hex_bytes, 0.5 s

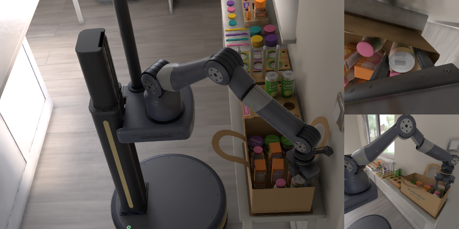R 291 1355 952, -1 100 0, 48 0 -88, 60. Base. Camera 1468, -8 72 69, 99 11 0

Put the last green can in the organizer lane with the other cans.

7FF8008068008008008ED800800800
